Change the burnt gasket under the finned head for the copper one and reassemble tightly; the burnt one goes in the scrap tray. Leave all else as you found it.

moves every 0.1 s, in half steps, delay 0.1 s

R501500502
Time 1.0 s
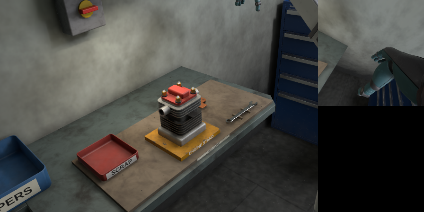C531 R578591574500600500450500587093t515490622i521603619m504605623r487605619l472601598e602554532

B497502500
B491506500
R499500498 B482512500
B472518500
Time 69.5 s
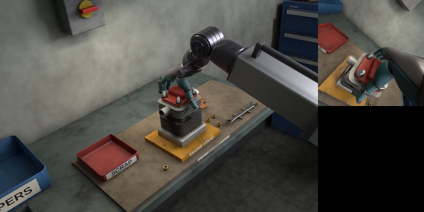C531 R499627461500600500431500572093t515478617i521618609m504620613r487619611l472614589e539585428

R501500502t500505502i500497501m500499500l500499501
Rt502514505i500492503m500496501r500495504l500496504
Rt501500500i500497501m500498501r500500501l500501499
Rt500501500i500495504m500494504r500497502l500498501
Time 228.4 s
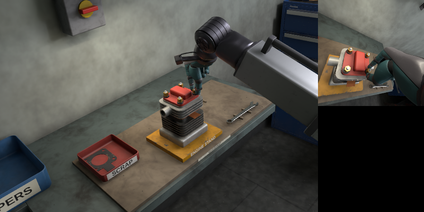C531 R513619461500600500475500597000t511534622i518560622m507532576r492529568l483530559e541578420

R501500502t500498499i499502500
Rt501493499i499507500m500501503r500501503l500500502
Rt503492500i498509501m500502506r500502505
Rt503495500i498506500m499503508r500502506l499501508
Ri498502500r499502506l500501508
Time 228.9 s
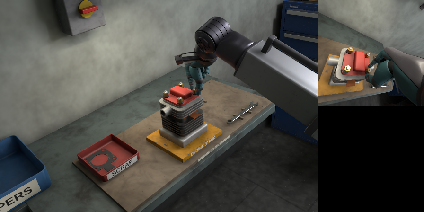C531 R513619461500600500475500597007t513528621i517566623m507533579r492529571l483530560e542578420

Ri499499500m500502504l499502507
Rm500501502l500501502
Rr500500501l500501502
Rt501501501m500500501r500500501l500501502
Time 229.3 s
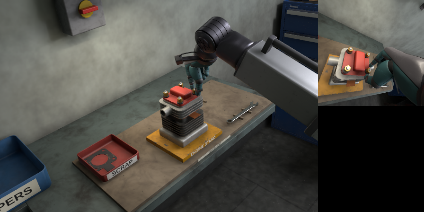C531 R513619461500600500475500597010t514527621i516568623m506536585r491531577l482532568e542578420

R501494502500498500500
R503468500500488500500l500500502
R507440496500476500500t500499500i499501500
R522426483500468500500t500495500i500505500
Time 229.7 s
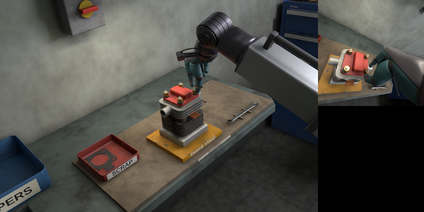C531 R513614461500600500469500595010t515528622i515568623m506536587r491532578l482532570e542576421

R538424467499464498500t500491500i500508500
R550426457500462500500t500489500i500510500
R553430454500462500500t500489500i500511500
R547440457498468501500t500490500i500510500
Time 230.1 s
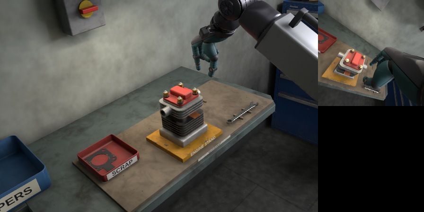C531 R522598453500600501444500583023t515518622i515577623m506536587r491532579l482532570e553563418

R538454467497474500500
R522474483
R509492498499494498500
hold
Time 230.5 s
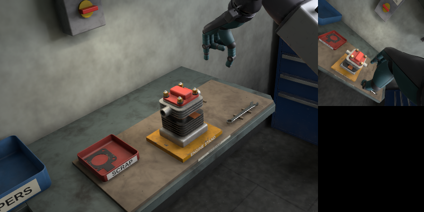C531 R528590447500600500432500574035t515510622i515585623m506536587r491532579l482532570e564554415

hold
hold
R501500502
hold
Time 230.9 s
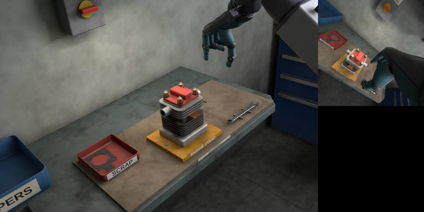C531 R528590447501600500432500573036t515510622i515585623m506536587r491532579l482532570e564554415

hold
hold
hold
hold
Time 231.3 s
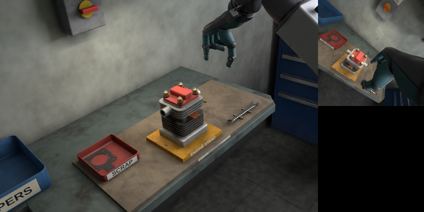C531 R528590447501600500432500573036t515510622i515585623m506536587r491532579l482532570e564554415

done
